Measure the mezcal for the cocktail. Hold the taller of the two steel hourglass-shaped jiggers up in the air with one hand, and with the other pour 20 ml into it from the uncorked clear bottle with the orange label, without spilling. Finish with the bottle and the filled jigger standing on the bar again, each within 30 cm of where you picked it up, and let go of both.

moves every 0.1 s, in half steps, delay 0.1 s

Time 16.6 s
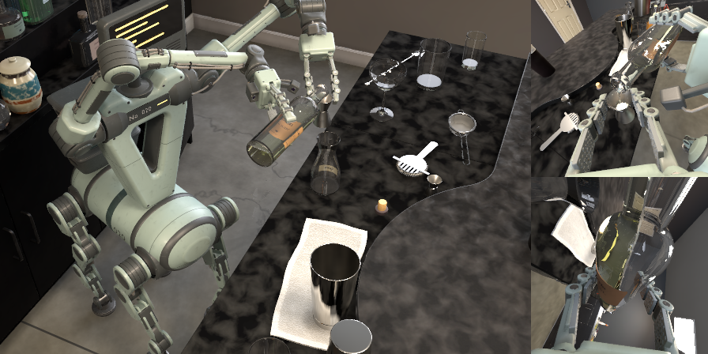C541 R512726552537517408509401486067e418693568 L535729590513555417401500485042e511729718

hold
hold
hold
hold
R498496500
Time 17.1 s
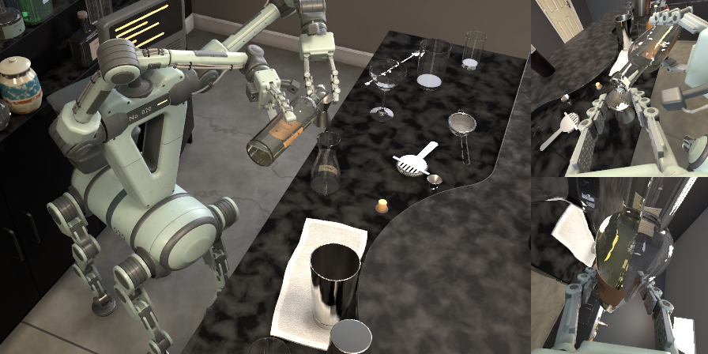C541 R512726552537516408509401486067e418693568 L535729590513555417401500485042e511729718

hold
hold
hold
hold
hold
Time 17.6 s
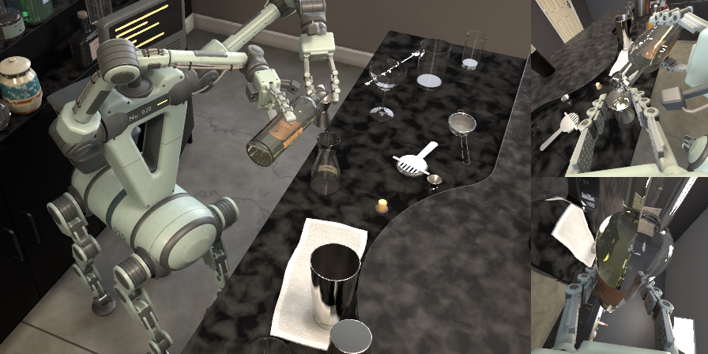C541 R512726552537516408509401486067e417693568 L535729590513555417401500485042e511729718

hold
hold
hold
hold
hold
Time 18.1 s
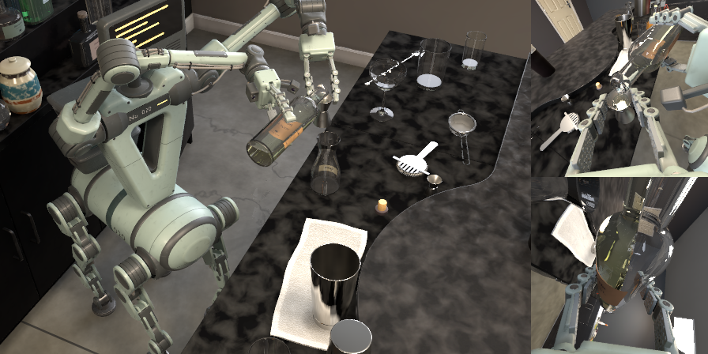C541 R512726552537516408509401486067e417693568 L535729590513555417401500485042e511729718

hold
hold
hold
hold
hold
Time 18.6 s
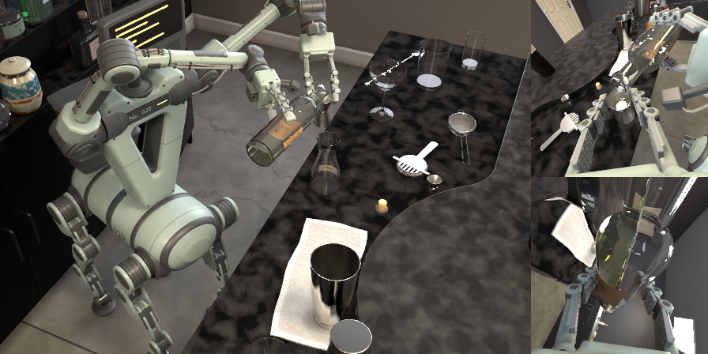C541 R512726552537516408509401486067e417693568 L535729590513555417401500485042e511729718

hold
hold
hold
hold
hold
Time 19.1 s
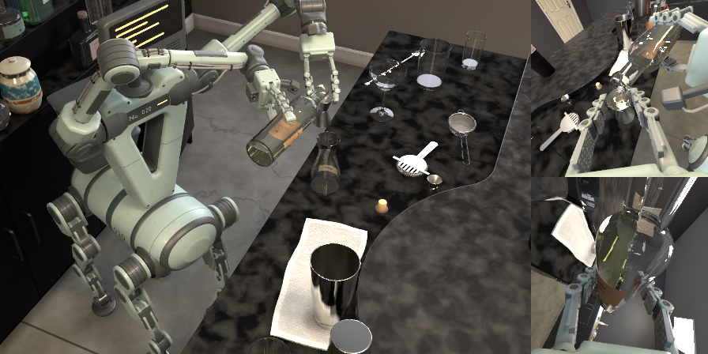C541 R512726552537516408509401486067e417693568 L535729590513555417401500485042e511729718

R498502500502500498500
R498506502506500497500
R500508502507500495500
R500508502507500495500
R498510502507500495500
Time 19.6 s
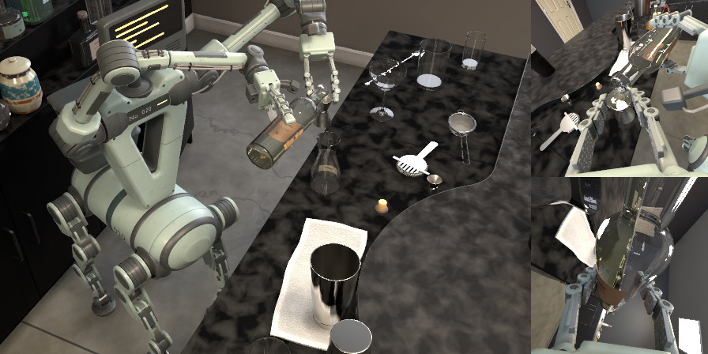C541 R512728552537520409506402481067e418694567 L535729590513555417401500485042e511729718

R498512502509500492500
R499510504511500492500
R501508504509500494500
R500504502507500495500
R500502502505500495500
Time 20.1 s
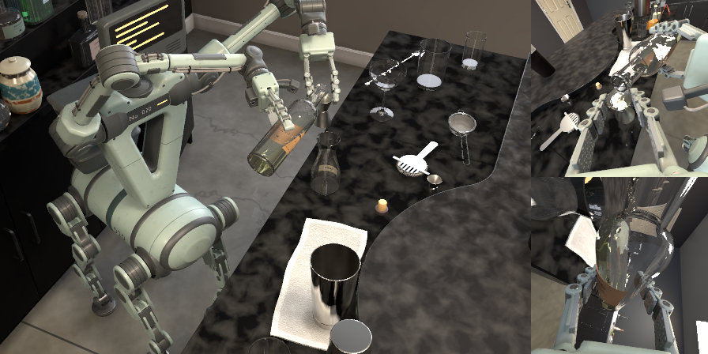C541 R512731553538526411500404472067e418695564 L535729590513555417401500485042e511729718

hold
hold
hold
hold
R496496499502500498500
